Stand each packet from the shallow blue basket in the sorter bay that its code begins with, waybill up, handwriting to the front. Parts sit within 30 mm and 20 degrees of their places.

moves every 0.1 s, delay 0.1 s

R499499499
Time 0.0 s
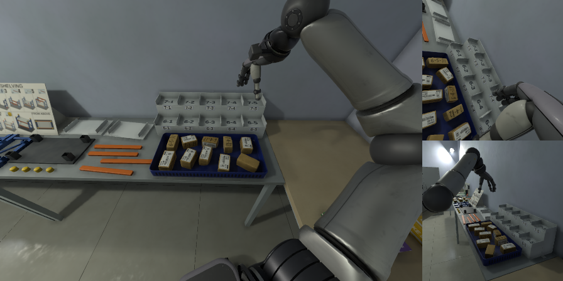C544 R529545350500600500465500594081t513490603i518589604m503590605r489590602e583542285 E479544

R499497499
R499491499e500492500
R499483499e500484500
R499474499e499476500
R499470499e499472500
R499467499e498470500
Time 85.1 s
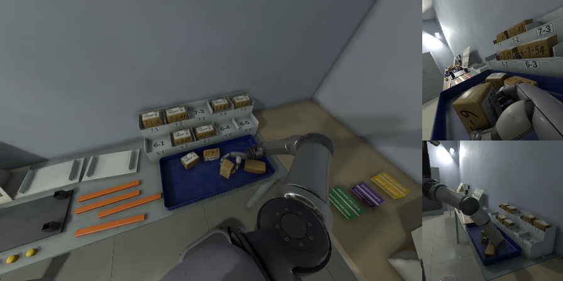C552 R521655327442534426420497560049t513507605i518569606m503569605r490569602e576583305 E471552

R499492499t500515498i500492499m500493499
R499483499i500491499
R499474499
R500470499t500515498
R500476499
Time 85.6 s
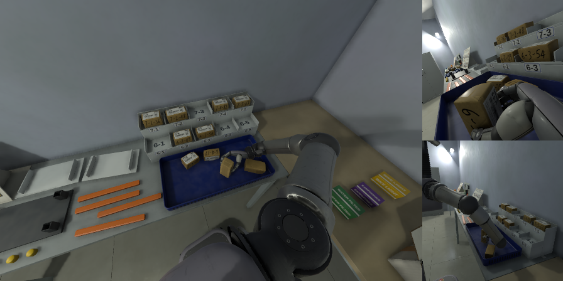C552 R521651327442534426420497560047t513509604i518568605m503568605r489569602e579581303 E471552

R499485499
hold
hold
hold
hold
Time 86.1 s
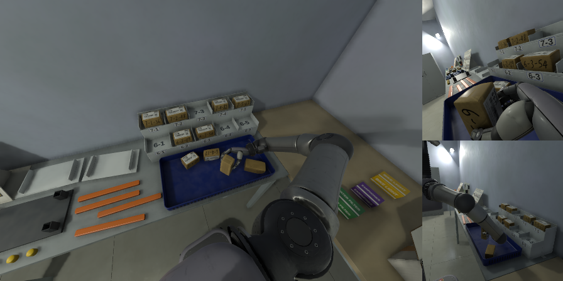C552 R521645327442534426420497560047t513509604i517568605m503568605r489569602e582578300 E471552

R507485514505503494500
R514471529511506487500
R521463544518509478500
R525463552523512472500
R526468556527514468500
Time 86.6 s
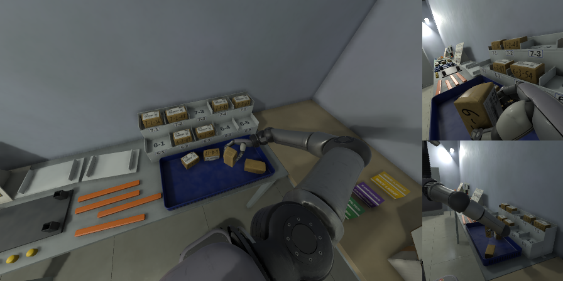C552 R525638336445552434424501565047t513509604i517568605m503568605r489569602e587575295 E471552

R526474558529516466500
R526480557530517465500
R526484557530517465500
R525488556530516465500
R524492556530515465500
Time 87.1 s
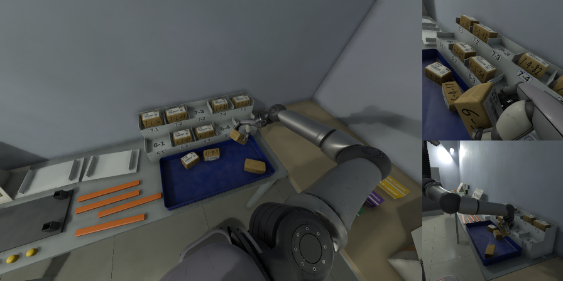C552 R537631360470591471441506581047t513509604i517568605m503568605r489569602e592575287 E471552

R523497558529515465500
R523502560529515466500
R522510559526513469500
R520518555523511473500
R513525541516507480500t499516498i500493499r501498499
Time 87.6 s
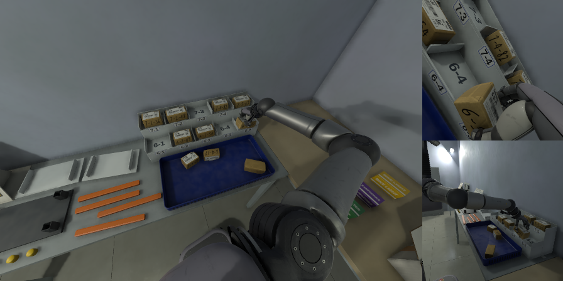C552 R549631385513599510461496592047t513509604i517568605m503568605r489569602e588571294 E471552

R507528526510504487500e479502523
R502526513505502492500e485505516
R500522505t499512499i500495500m501496500
R499514502t500504500i500498500m500498500r500499500
Rt500499500i500501500m500501500r500501500
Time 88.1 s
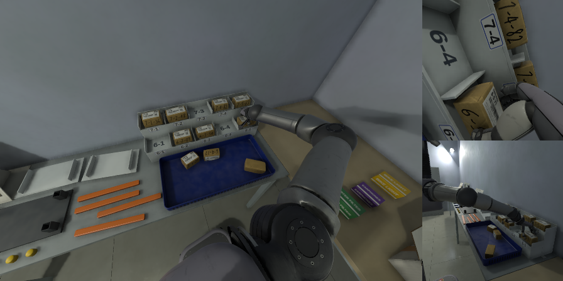C552 R552640394529594520465491593047t512509604i518569605m503569605r490569602e580571303 E471552

Rt500498500i500502500m500502500r500502500
Rt500497500i500503500m500504500r500504500
Rt500496500i500504500m500504500r500505500
Ri500504500m500504500
Rt500498500r500503500
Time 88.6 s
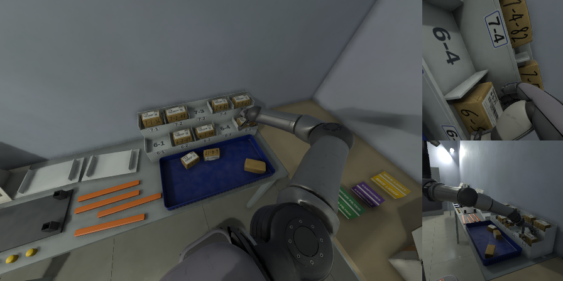C552 R552642395529594520465491593056t513504605i518572605m503573605r490573602e579571304 E471552

hold
R500498499t500501500r500500501
R500486498r500499500
R501474496500500501500t500501500i500501500r500501500
R502468489499503505500t500499500r500501500
R504470479499506510500t500496500i500504500m500504500r500504500
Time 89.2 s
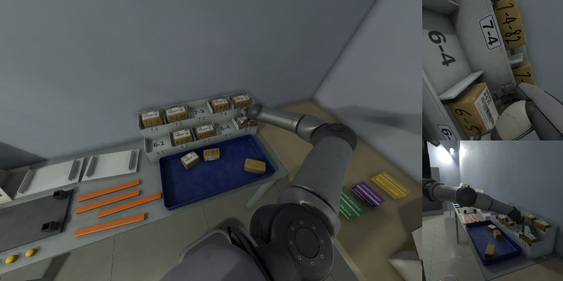C552 R552637394529594520465491593058t512504604i518575605m503575605r490575602e580571302 E471552

R508479461497511519500
R512490444495516527500
R514502431494521536500e542523432
R515511424493525542500e537527422
R515517421492526544500
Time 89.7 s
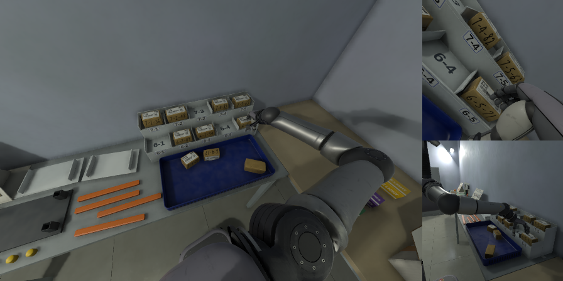C552 R555633375500599512487488598066t512500605i518578605m503578605r490579602e593575286 E471552

R515521421492525542500
R514524420493521536500
R512524422495516527500
R510520429497510516500
R507516440e495495441
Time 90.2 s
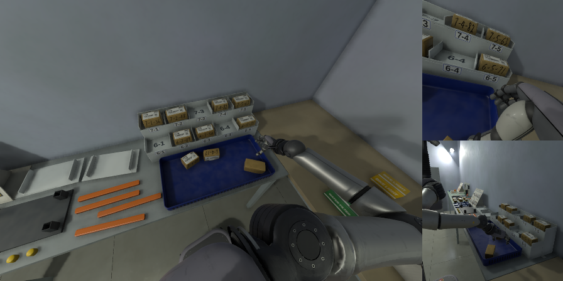C552 R559642344455589511521498598066t512500605i518578605m503578605r490579602e601585251 E471552

R504510461e497489464
R501505479e499490483
Re500494495
hold
R499500500
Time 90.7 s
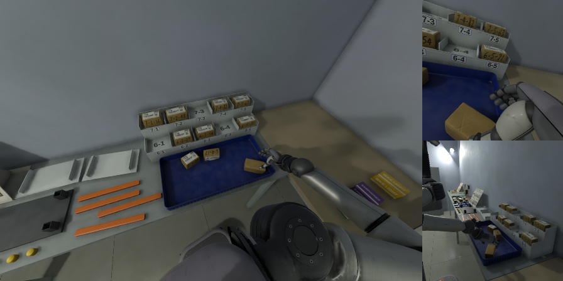C552 R561645331451587512524500597066t512500605i518578605m503578605r490579602e599584236 E471552

hold
R498503500500500500500
R495519501500501500500
R491536502
R489542503500502500500
R489538503
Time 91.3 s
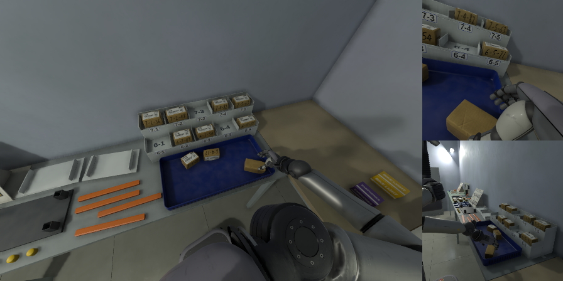C552 R560650332451587512524500597066t512500605i518578605m503578605r490579602e599587237 E471552

R492526502
R495515501500500500500
hold
hold
hold
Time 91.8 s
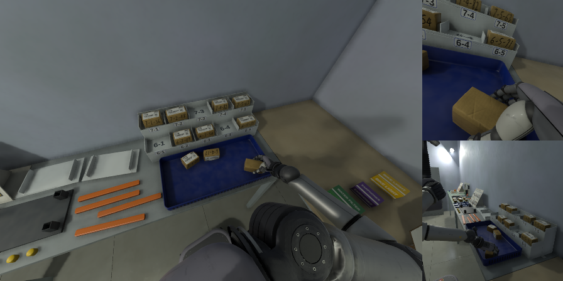C552 R557660332451586513525500597066t512500605i518578605m503578605r490579602e597595239 E471552

R499500500t500504500i500495500m500496500r500496500
Rt500512500i500487500m500488500r500488500
Ri500487500m500488500r500488500
Rt500511500i500488500m500488500r500488500
Rt500501500i500499500m500501500r500500499
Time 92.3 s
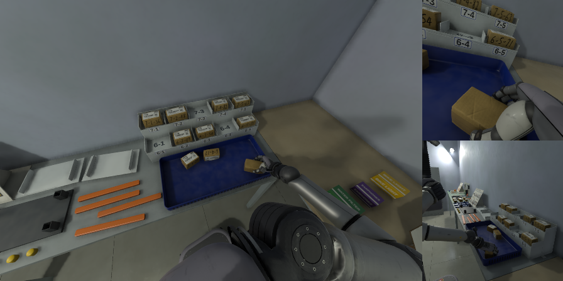C552 R557660332451586513525500597049t512507605i518568605m503569605r489568602e597595239 E471552

Rt500508500i500498500m500501500r500499500
Rt501515498i500496499m500500499
Rt501516498i500494499m500497499r500499500
R499497500t501516498i499491499m500495499
R499487500t500515498i499490499m500494499
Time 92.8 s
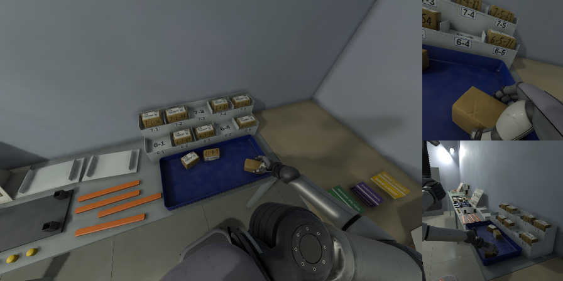C552 R558660332451586513525500597047t513509604i518569605m503569605r489569602e597595239 E471552

R499475500
R499462500i500490499r500498500
R498455500
R498464500
hold
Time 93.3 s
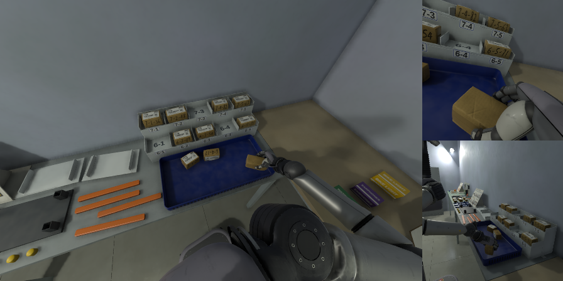C552 R558649332451586513525500597046t513509604i517568605m503568605r489569602e598590237 E471552

hold
R499497500
hold
hold
R485499499496499489500
R472499499493499477500t499515498m501495499
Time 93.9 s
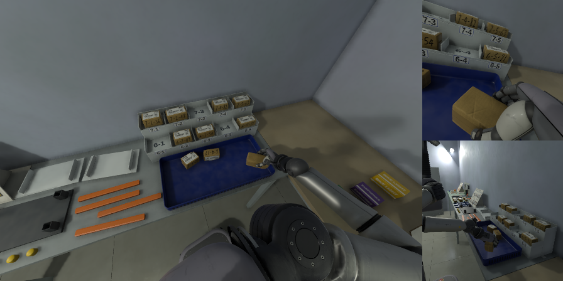C552 R557645332451586513525500597046t513509604i518568605m503568605r489569602e599588236 E471552

R463497499491499466500
R462495500491500459500
R464494501492500457500
R466495501492499457500
R472496500493499461500
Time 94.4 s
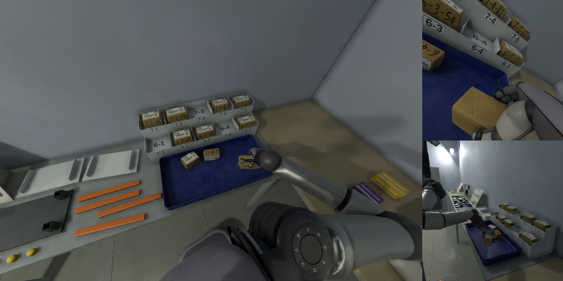C552 R546646331490600500523503597047t512509604i518568605m503568605r489569602e600590258 E471552

R477497500493499465500e450436612
R481498500494500467500e430431602
R480499500494500468500e413439589
R477503501493500465500e399459576
R471509500491499460500
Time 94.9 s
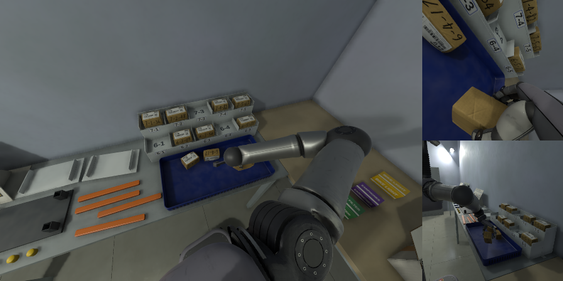C552 R538646331538592489524502597046t512509604i518568605m503568605r489569602e581566302 E471552

R467518498490498458500
R469526496490498461500e386520531
R476529496492498469500e404524515
R485525496495499480500e432519504
R493519497t500510500i500494500m500497500e461513500
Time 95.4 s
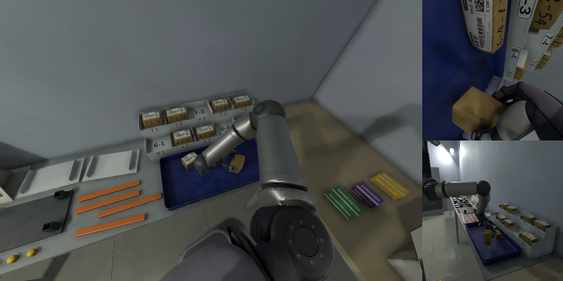C552 R530652331579557479524502597046t512509604i518568605m503568605r489569602e538567321 E471552

R497511498t500502500i500499500m500499500r500499500e481507499
Rt500499500i500501500m500501500r500501500
Rt500498500i500503500m500503500r500503500
Rt500497500i500504500m500504500r500504500
Rt500496500i500505500m500505500r500506500
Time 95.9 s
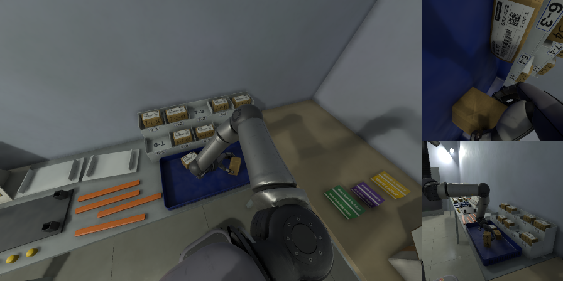C552 R528656330584550479524502597051t512506604i518570605m503570605r489570602e527570322 E471552

Rt500497500
Rt500499500
hold
hold
R487497502e484496498
R475492506499500501500i500501500m500501500e479491497
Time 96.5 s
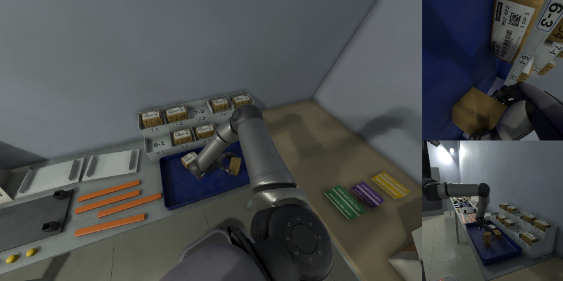C552 R528656330584550479523502597058t512504604i518574605m503575605r489575602e527570321 E471552

R464483509492498509500e488478497
R460474511484496518500t501499500i500502500m500502500r500501500e511467498
R465466513477493528500i500501500m500501500e542461498
R473462513472491535500t500498500i500501500m500501500r500502500
R484460514470489540500t500499500
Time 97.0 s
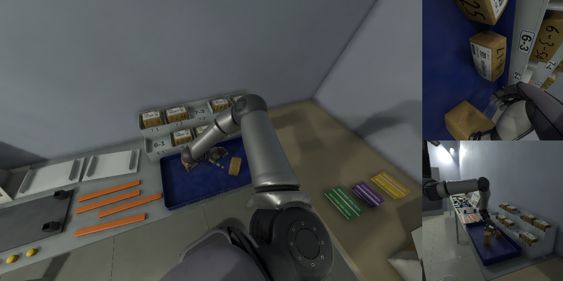C552 R515649335574562472517523596060t513503604i518576605m503576605r489576602e528561321 E471552

R495461515470487542500
R506465515472485543500e595501474
R517471514474485543500e591516468
R524480512476485542500e581528465
R529487511479486541500
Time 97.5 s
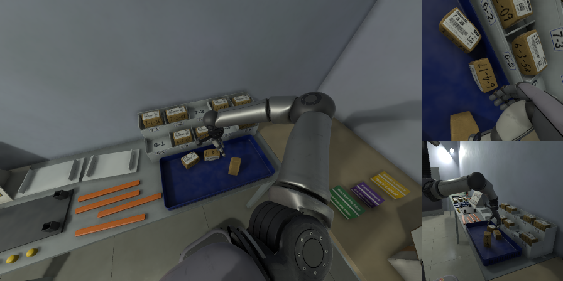C552 R514636340538579453476558578061t513502604i518576605m503576605r489577602e562555313 E471552

R531496510481486540500
R531502509484487539500
R530507508486488538500
R528512507487489538500
R526516507488490538500
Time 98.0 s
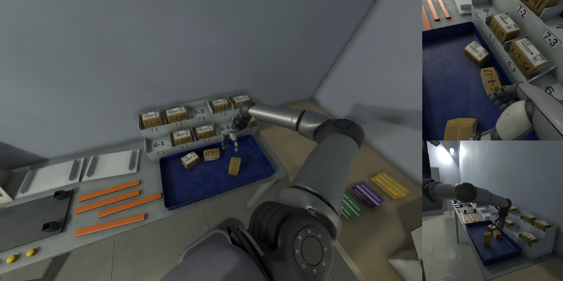C552 R525636343504577436433550555061t513502604i518576605m503576605r489577602e580566302 E471552

R524521507489491538500
R522525507490492538500
R519530507491493537500
R514532507493495534500
R509531506496496529500
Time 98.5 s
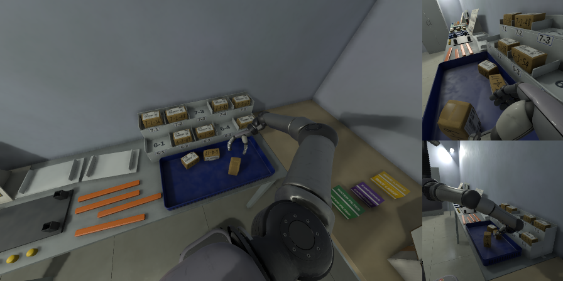C552 R534645345477560423410516540061t513502604i518576605m503576605r489577602e574575307 E471552

R504522502498498520500
R501512499
hold
hold
R500500499
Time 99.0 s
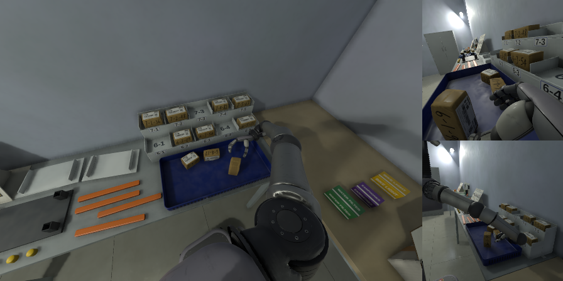C552 R535652346467552421407497537061t513502604i518576605m503576605r489577602e561592312 E471552

hold
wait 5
R500499498
hold
hold
hold
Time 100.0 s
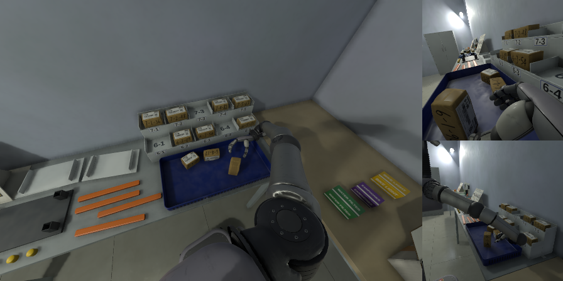C552 R536652346467552421407497537061t513502604i518576605m503576605r489577602e561593312 E471552

hold
R493503482498498502500
R488506465496496504500
R486507457496496504500
R488506460
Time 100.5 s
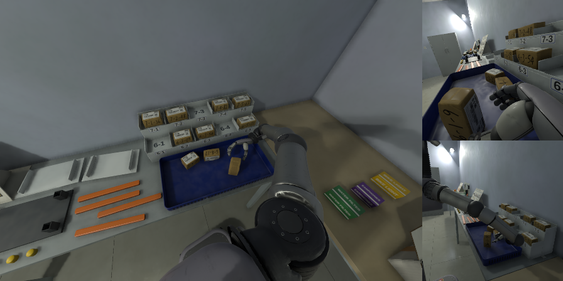C552 R534653340467549419406496535061t513502604i518576605m503576605r489577602e564590311 E471552

R491504472
R494502483
hold
hold
hold
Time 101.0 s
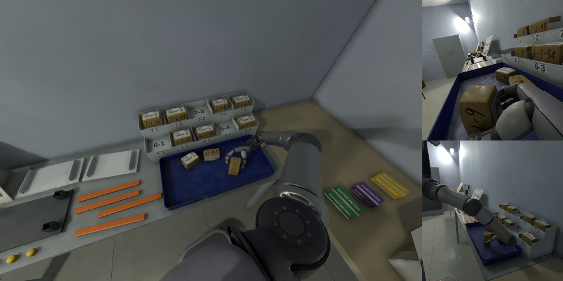C552 R531655331468547418406495534061t513502604i518576605m503576605r489577602e571586308 E471552

Rt500504500i500496500m500496500r500496500
Rt500512500i500488500m500488500r500488500
Rt500512500i500488500m500488500
Rt500511500i500488500m500488500r500488500
Rt500501500i500499500m500501500r500495500
Rt500508499i500499499m500501499r500499500
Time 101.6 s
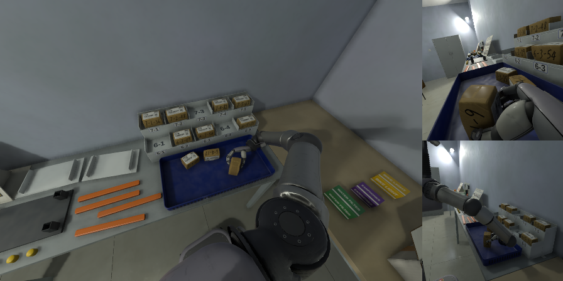C552 R531655331468547418406495534044t513509605i518565606m503565606r489566602e571586308 E471552

Rt501515498i500497499m500500499r501499500
Rt500516498i500494499m500497499
R500498499t500516498i499491499m500495499
R500491499m500494499r500498499
R500483499
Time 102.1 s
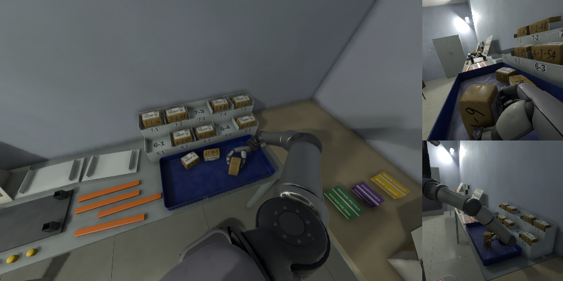C552 R531655331468547418406495534043t513511604i518566605m503567605r490567603e571586308 E471552

R499474499i500491499
R499470499
R499476499
hold
R499493499
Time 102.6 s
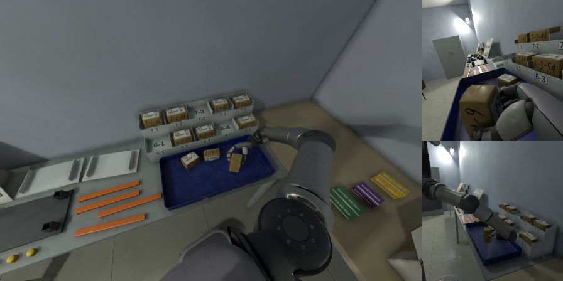C552 R531646331468547418406495534043t513511604i517566605m503566605r489567602e576581306 E471552

hold
hold
hold
R490481501504503496500
R479463503510506491500
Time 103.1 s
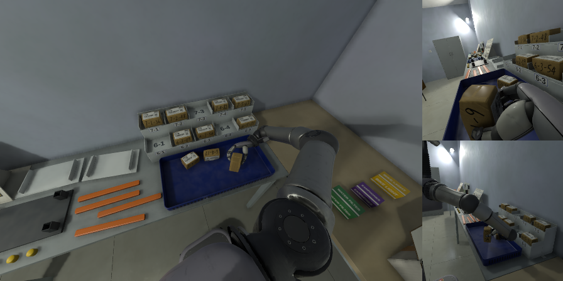C552 R531645331468547418406495534043t513511604i517566605m503566605r489567602e577580305 E471552

R466448505516510485500
R456444506521513481500
R450447508524515479500
R447453509526516479500
R448462509526516479500
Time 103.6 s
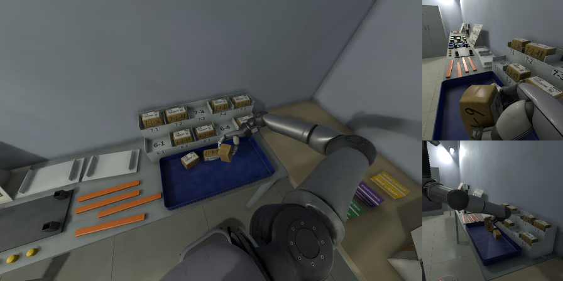C552 R516627334472572436412508547043t513511604i517566605m503566605r489567602e588573295 E471552

R449469508525516480500
R450475508524515480500e486488519
R449480507523515481500
R447485508523515481500
R444488508525516480500
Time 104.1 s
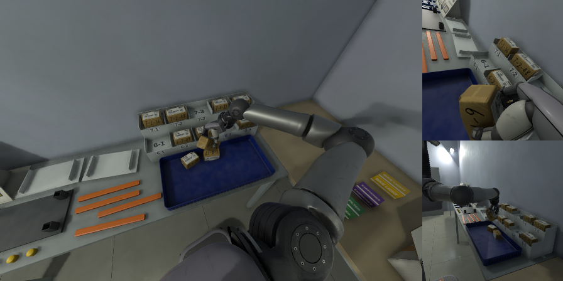C552 R497617339487594468427513567043t513511604i517566605m503566605r489567602e585568298 E471552

R438491510527517477500
R431494511529518476500t499515498e406464546
R425499513531519475500e385468540
R420504514531519475500
R418511514528517478500
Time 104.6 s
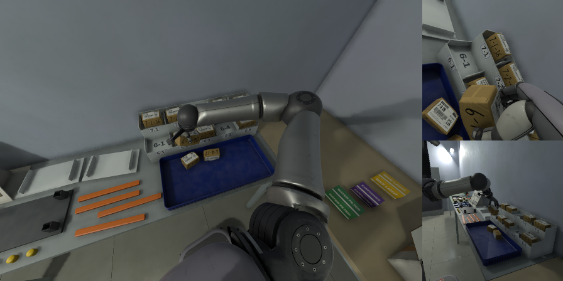C552 R473616345518598503448507585043t512511604i517566605m503566605r489567602e556556316 E471552

R419517514524514481500
R423525514517510487500e389524485
R429531514511506492500e408536479
R441538513
R454542512
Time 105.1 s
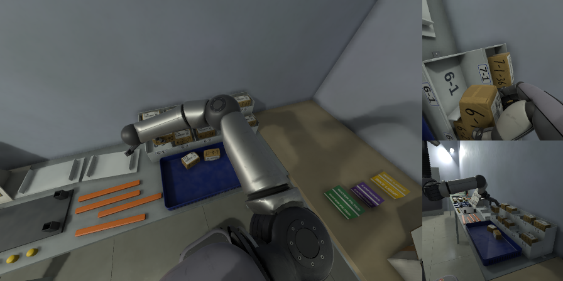C552 R443624352540588523462493592043t512511604i518566605m503566605r489567602e509558316 E471552

R471541510
R485536508
R495528506
R499521504t500512499i500494500m501497500r500499500
R500513502t500504500i500498500m500499500
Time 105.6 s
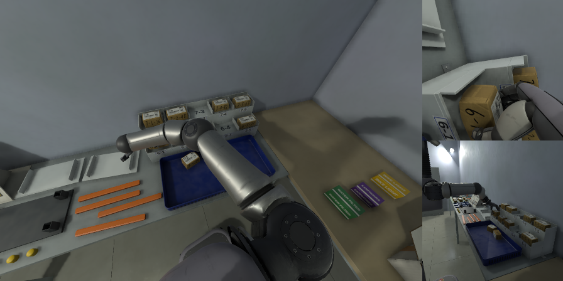C552 R433638356541588524463492592043t512511604i518566605m503566605r489567602e493571309 E471552

Rt500499500i500501500m500501500r500501500
Rt500498500i500502500m500502500r500502500
R500500499t500497500i500503500m500503500r500504500
Rt500496500i500504500m500504500r500505500
Ri500505500m500504500r500505500
